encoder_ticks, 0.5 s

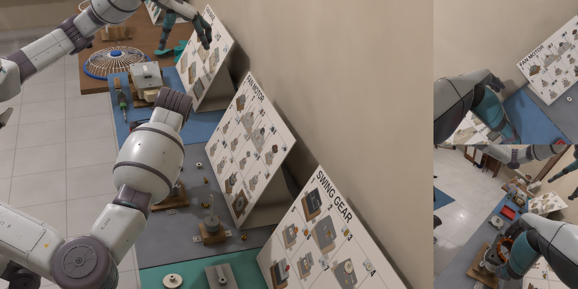R joints 112 34 -62 107 103 -80 -29, 641 23 139, 0 0 -100, -18 98 0, 72, tips 21 12 153, 33 104 155, 9 104 155. L joints 119 66 -47 108 75 -97 34, 709 398 321, 0 0 -100, -100 0 0, 119, tips 22 14 152, 30 -130 154, 6 -130 154. Torso joints 291. Camera 737 -1275 1004, 3 84 -54, 100 -5 -2
3318,2439,1348,3269,3218,1134,1718,72,21,12,153,33,104,155,9,104,155,3404,2801,1516,3276,2904,944,2440,119,22,14,152,30,-130,154,6,-130,154,291

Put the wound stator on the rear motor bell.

3304,2442,1345,3272,3209,1140,1709,58,22,39,149,33,90,154,8,91,152,3404,2801,1516,3276,2904,944,2440,119,22,14,152,30,-130,154,6,-130,154,291
